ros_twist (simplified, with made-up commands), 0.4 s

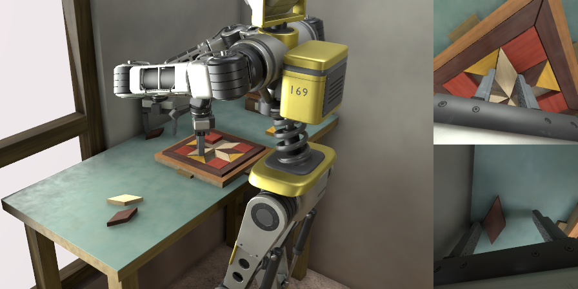R 540 -124 23, 0 0 -100, -93 -36 0, 92. L 311 -45 46, 0 0 -100, 64 -77 0, 38. Base. Camera -510 1144 782, 48 -75 -45, -84 -54 1

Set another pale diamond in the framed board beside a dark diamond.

right_twist: {linear: {x: 0.000, y: 0.000, z: 0.000}, angular: {x: 0.00, y: 0.00, z: 0.00}}
right_gripper: {position: 0.051}
left_twist: {linear: {x: 0.000, y: 0.000, z: 0.000}, angular: {x: 0.00, y: 0.00, z: 0.00}}
left_gripper: {position: 0.053}
cmd_vel: {linear: {x: 0.000, y: 0.000}, angular: {z: 0.000}}
